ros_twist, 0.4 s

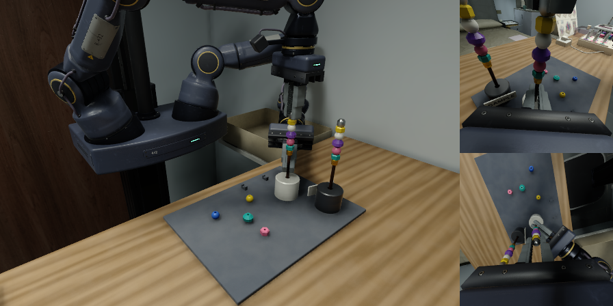R 512 107 1002, 0 0 -100, -98 22 0, 15. L 513 106 870, 56 -72 -42, -79 -62 0, 6. Base. Camera 875 -366 1189, -70 57 -44, 64 77 -2

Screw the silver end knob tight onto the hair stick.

right_twist: {linear: {x: -0.001, y: -0.001, z: 0.001}, angular: {x: -0.01, y: 0.00, z: -0.01}}
right_gripper: {position: 0.030}
left_twist: {linear: {x: 0.000, y: 0.000, z: 0.000}, angular: {x: 0.00, y: 0.00, z: 0.00}}
left_gripper: {position: 0.000}
cmd_vel: {linear: {x: 0.000, y: 0.000}, angular: {z: 0.000}}
